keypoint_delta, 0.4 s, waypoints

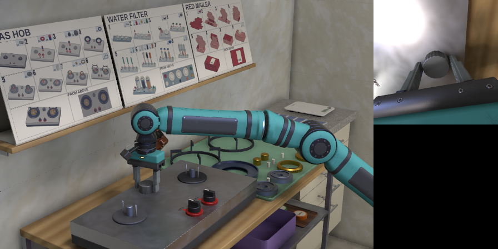R -128 731 1589, 0 100 0, -89 0 46, 58. Camera 831, 0 31 95, 100 0 0

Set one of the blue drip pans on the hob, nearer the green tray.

R506483508488501486490499489
